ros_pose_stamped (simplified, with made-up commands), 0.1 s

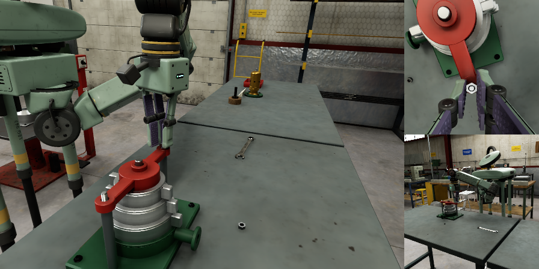R 596 -123 165, 0 0 -100, -94 34 0, 12. Base. Camera 790 -538 359, -25 89 -38, 96 28 4
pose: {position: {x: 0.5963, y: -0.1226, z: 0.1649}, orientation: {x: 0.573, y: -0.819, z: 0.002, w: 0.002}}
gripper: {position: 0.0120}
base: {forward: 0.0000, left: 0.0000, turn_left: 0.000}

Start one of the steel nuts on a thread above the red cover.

pose: {position: {x: 0.5975, y: -0.1216, z: 0.1639}, orientation: {x: 0.370, y: -0.929, z: 0.001, w: 0.002}}
gripper: {position: 0.0002}
